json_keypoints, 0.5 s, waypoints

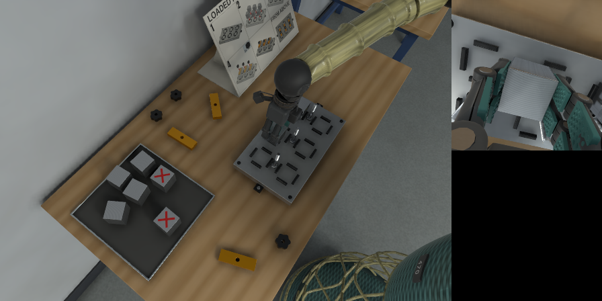R 623 -214 71, 1 0 -100, -7 -100 0, 50. Base. Camera 497 288 855, 24 -40 -88, -84 -55 2
{"arm": {"points": [621.6, -213.7, 191.4, 624.9, -178.6, 71.4, 620.1, -248.8, 71.4]}, "base": [0.0, 0.0, 0.000]}

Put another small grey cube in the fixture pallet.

{"arm": {"points": [613.6, -254.1, 185.8, 615.4, -225.5, 65.7, 611.8, -283.1, 65.8]}, "base": [0.1, 0.0, 0.000]}
